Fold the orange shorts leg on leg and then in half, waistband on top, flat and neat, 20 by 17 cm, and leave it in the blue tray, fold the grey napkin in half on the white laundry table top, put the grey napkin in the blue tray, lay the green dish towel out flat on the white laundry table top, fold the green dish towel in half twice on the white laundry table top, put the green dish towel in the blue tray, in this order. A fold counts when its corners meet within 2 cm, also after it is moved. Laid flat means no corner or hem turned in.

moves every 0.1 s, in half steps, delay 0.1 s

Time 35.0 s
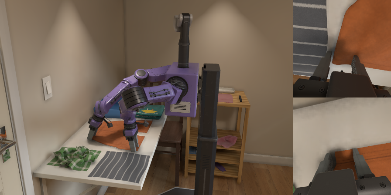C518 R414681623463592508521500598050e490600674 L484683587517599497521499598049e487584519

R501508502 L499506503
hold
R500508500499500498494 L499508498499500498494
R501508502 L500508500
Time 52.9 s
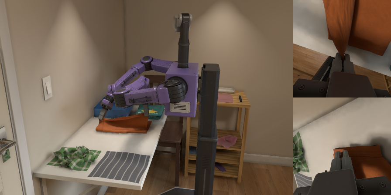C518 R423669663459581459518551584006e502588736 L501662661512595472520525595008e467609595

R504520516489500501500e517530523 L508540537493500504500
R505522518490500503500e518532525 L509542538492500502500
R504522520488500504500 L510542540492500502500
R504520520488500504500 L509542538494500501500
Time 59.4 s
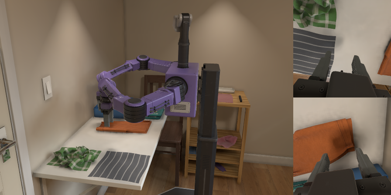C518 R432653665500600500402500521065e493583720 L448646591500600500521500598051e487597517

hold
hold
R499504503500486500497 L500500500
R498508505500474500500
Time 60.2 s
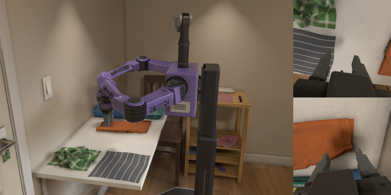C518 R431655666500600500400500503062e493585721 L448646591500600500521500598051e487597518

R497512508500460500500e501520506
R497512508500460500500e500520504
R497512508500460500500
R497512508500460500497
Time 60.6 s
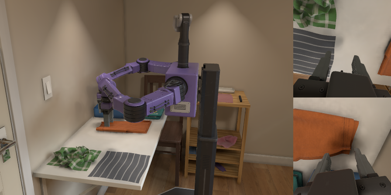C518 R431657667500600500402500479058e493588722 L448646591500600500521500598051e487597518

R497512508500460500500
R497512506500460500500
R497512506500460500500
R497512506500460500497
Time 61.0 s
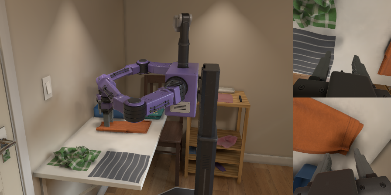C518 R430659669500600500410500457055e494591722 L448646591500600500521500598051e487597518

R497512506500460500500e500518504
R497512508500460500500e502520504
R497512508500460500500e502522504
R497510508500460500497
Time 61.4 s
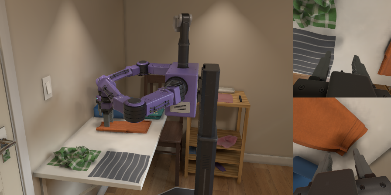C518 R430661670500600500423500437052e494594722 L448646591500600500521500598051e487597518

R498512505500460500500
R498512505500460500500
R497512506500460500500
R497512508500460500497
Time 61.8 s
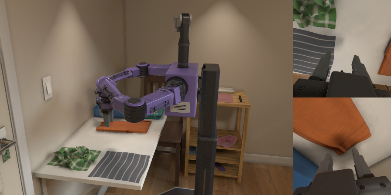C518 R429663671501600500440500420049e494596723 L448646591500600500521500598051e487597518

R497514508500460500500
R497512508501460502500e505522504
R497512508500460500500e504520503
R497512506500462500500
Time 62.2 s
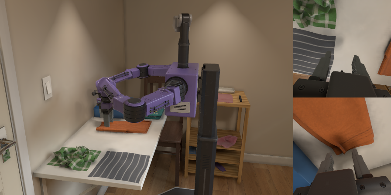C518 R429666672501600500461500408046e494599723 L448646591500600500521500598051e487597518

R498508505500474500500
R498504501
hold
R500500500
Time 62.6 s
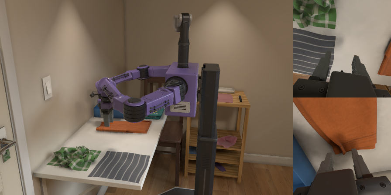C518 R428667673501600500477500403046e494601723 L448646591500600500521500598051e487597518

hold
R500504500498500501497
R496520502498500501496
R494538501
R492552502
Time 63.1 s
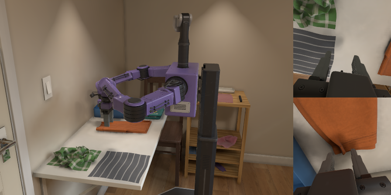C518 R428668673500600500478500403042e494601723 L448646591500600500521500598051e487597518

R490554503
R494546501
R496534502e500522491
R500526500e498518492
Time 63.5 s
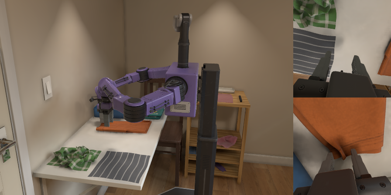C518 R426677673500600500477500403042e494605721 L448646591500600500521500598051e487597518

R500520500e500514496
R500514500e502508499
R500506500500500500497
hold
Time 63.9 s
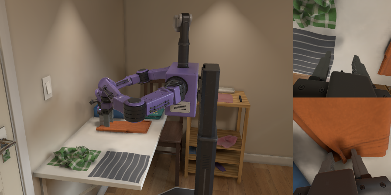C518 R426681674500600500478500403042e494607720 L448646591500600500521500598051e487597518

R500500500500500500497
hold
R500500500500500500497
hold
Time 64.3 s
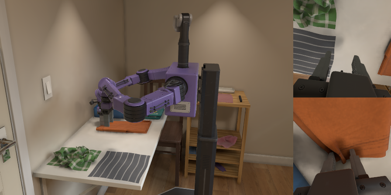C518 R426681673500600500478500403036e494608720 L448646591500600500521500598051e487597518

R500498500500500500497
hold
R500500500500500500497
hold
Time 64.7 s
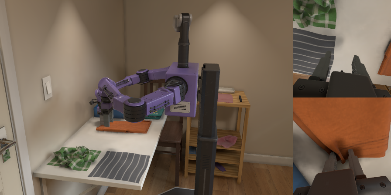C518 R426681673500600500478500403030e494608720 L448646591500600500521500598051e487597518

hold
hold
R501500502500500500497
R501498502500500500508
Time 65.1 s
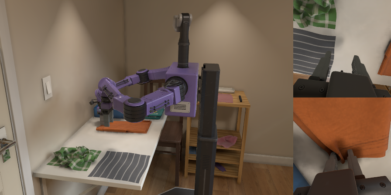C518 R426681673500600500478500403024e494608720 L448646591500600500521500598051e487597518

R501498502500500500497
hold
R500500500500500500497
hold
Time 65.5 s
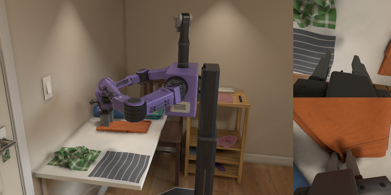C518 R426680674500600500478500403018e494607720 L448646591500600500521500598051e487597518

R500500500500500500497
hold
R502500499500500500497
hold
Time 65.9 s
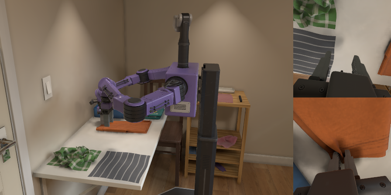C518 R426681674500600500478500403012e494607720 L448646591500600500521500598051e487597518

R500500500500500500497
hold
R500500500500500500497
hold
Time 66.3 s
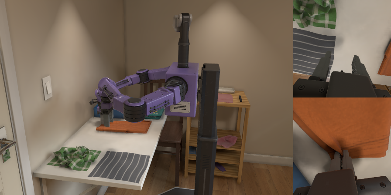C518 R426681674500600500478500403003e494607720 L448646591500600500521500598051e487597518

hold
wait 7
R501498502494500501500
R501494506486500503500
R502492508480500504500
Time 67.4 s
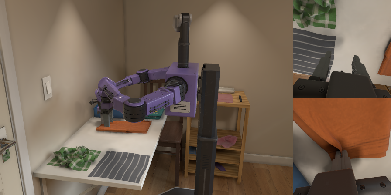C518 R426680674500600498478498403003e494607720 L448646591500600500521500598051e487597518

R503490510476500506500
R502490508476500506500
R501492511476500506500
R501494511476500506500e526518536
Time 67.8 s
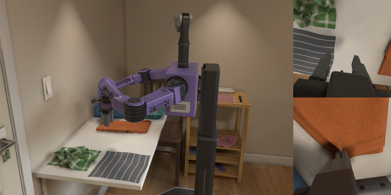C518 R427679675497599485478484404003e498608727 L448646592500600500521500598051e487597518

R502498512475500504500e530522536
R502498512473500505500
R503500514473500505500
R503500514471500506500
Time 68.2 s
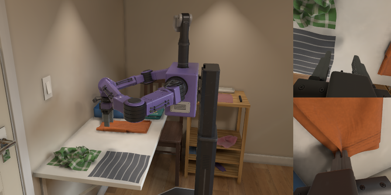C518 R427678677494595470479470407003e502611733 L448646591500600500521500598051e487597518

R504500512473500505500
R503498510
R501498506490500503500
hold
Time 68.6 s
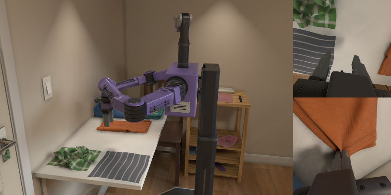C518 R428678679491590458480457412003e507614738 L448646592500600500521500598051e487597518

hold
hold
R501500502500500500506
R501498502500500500513
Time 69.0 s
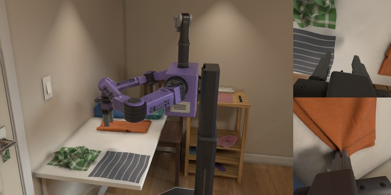C518 R428678679491590457480456413003e507615738 L448646591500600500521500598051e487597518

R502496504
R502494504500500500508
hold
R500496504502500499500
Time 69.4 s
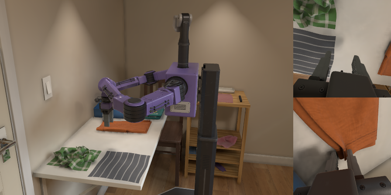C518 R428678680491590457480456413024e508614739 L448646591500600500521500598051e487597518

R501496511504500498500
R504496516505500497500
R505496522506500499500
R505496522506500499503
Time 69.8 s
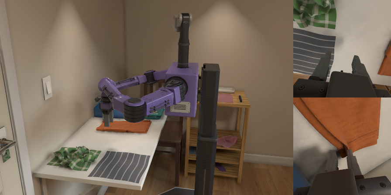C518 R428677682492591459479458412024e508613739 L448646591500600500521500598051e487597518

R506496524508500498503
R506494524510500497504
R508486523516500496500e503488505
R508474520520500496506
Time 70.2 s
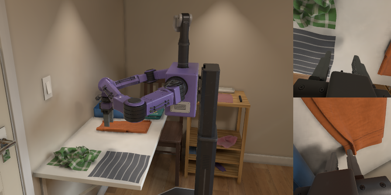C518 R429676686493593463479462410024e508612741 L448646591500600500521500598051e487597518

R509464518527500495500
R508462516527500495500
R506472511520500496500
hold
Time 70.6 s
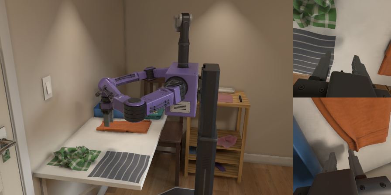C518 R431671689495597477478476405030e507607741 L448646591500600500521500598051e487597518

hold
hold
hold
R519482488503504496506
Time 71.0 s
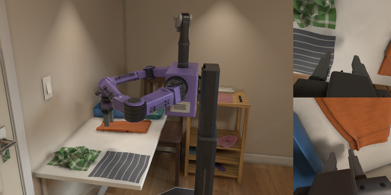C518 R431670689496598480478479405030e506606740 L448646592500600500521500598051e487597518

R538464478507508492513
R553450468510512488500
R557446467511512487507e501466506
R557446466510512488500
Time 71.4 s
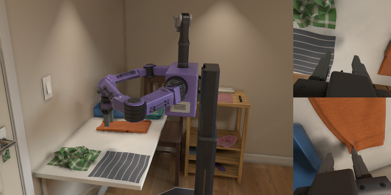C518 R437664686499599483473484405050e507602741 L448646591500600500521500598051e487597518

R557446466510512488506
R557446466511514487500
R559446467511514487507
R559444467511512487500
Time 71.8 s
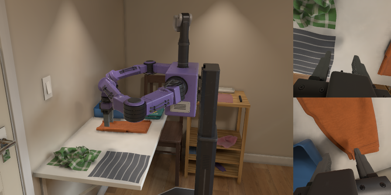C518 R446655680504599490464492407063e506596742 L448646592500600500521500598051e487597518

R557444466510512488507
R557444466510512485500e493454488
R553448468509512486500e493460486
R540464477506508490500
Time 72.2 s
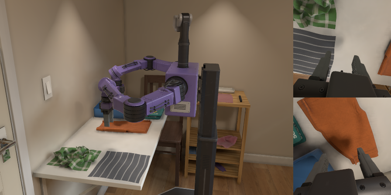C518 R456645674511599495457500410070e505587740 L448646591500600500521500598051e487597518

R520480487504504495500
hold
hold
hold
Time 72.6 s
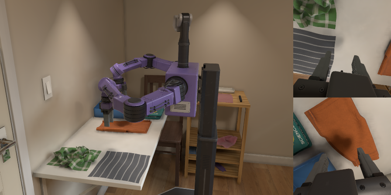C518 R460642672513599497455504411070e505583739 L448646591500600500521500598051e487597518

R527518508499496503496
R553534515500492504493
R575550522499488507500
R581552525499486507497e545530546
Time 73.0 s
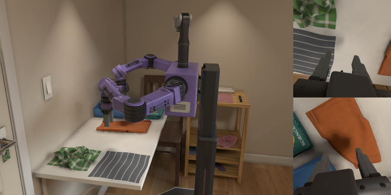C518 R465645673512599498457503410063e507584741 L448646591500600500521500598051e487597518

R581552525501486506500e547532546
R580552523501486506496e547536543
R579550522502486508500 Le500504500
R579552522500486509497
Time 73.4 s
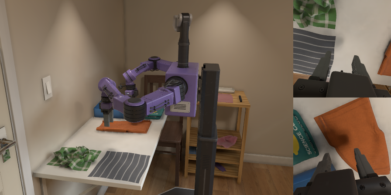C518 R478654678508600499465502406056e515590750 L448646591500600500521500598051e487597518

R580552523499486507500
R578550524501486506497
R580552523501486506500
R576550521501486506500
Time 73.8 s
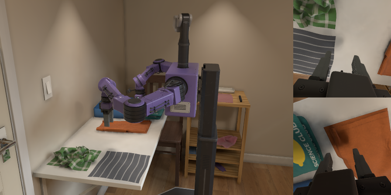C518 R492663682503600499473500404050e525595756 L448646592500600500521500598051e487598518

R555534514
hold
hold
hold
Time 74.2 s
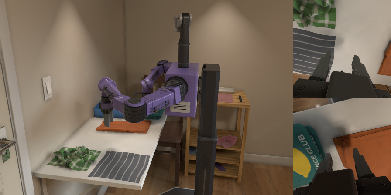C518 R500669684500600499477500403050e532598760 L448646592500600500521500598051e487598518

hold
R503508492501500502483
R504516482501500502466
R507522474
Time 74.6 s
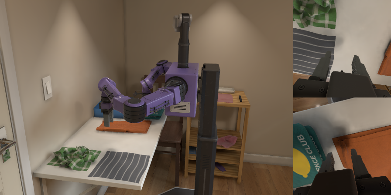C518 R500669683500600500478500403026e532598760 L448646592500600500521500598051e487598518

R506522472500500500484
R506522472
R507522474
R506526481
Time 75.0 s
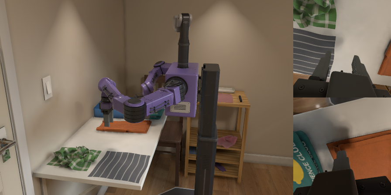C518 R501673679500600500477500403000e527600757 L448646591500600500521500598051e487598518

R503530489
R503532496
R503532501
R504522507e511514503
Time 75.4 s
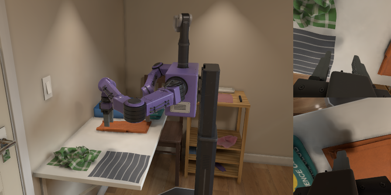C518 R502678677500600500477500403000e524603755 L448646591500600500521500598051e487598518

R505512513e517508507
R503504519e524504512
R504502520
R504500520
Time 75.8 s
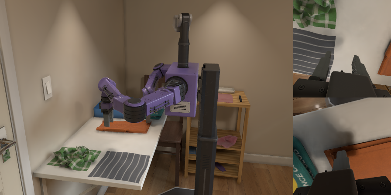C518 R502681679500600500478500403000e526605756 L448646591500600500521500598051e487597518

R504500520
R504500520
R503502519
R503502519
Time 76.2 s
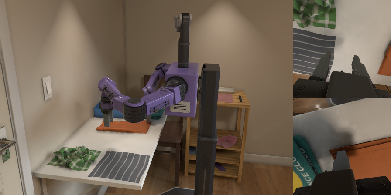C518 R503681682500600500478500403000e530604758 L448646591500600500521500598051e487597518

R505502518
R505502518
R504502516
R502504512
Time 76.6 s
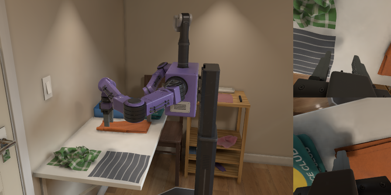C518 R504681685500600500478500403000e534603760 L448646591500600500521500598051e487597518

R502504508
R502506504
R501506502
R500506500
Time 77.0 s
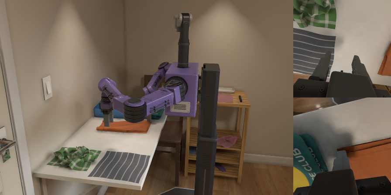C518 R504682687500600500478500403000e536603761 L448646591500600500521500598051e487597518

hold
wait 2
R500500500
R500492500
R500486500
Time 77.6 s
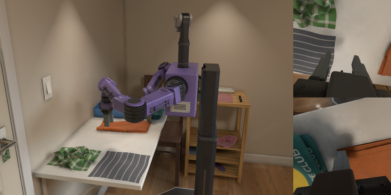C518 R504682687500600500478500403000e536603761 L448646591500600500521500598051e487597518

R500480500
R500476500500500500517
R492472497
R481466494500500500533
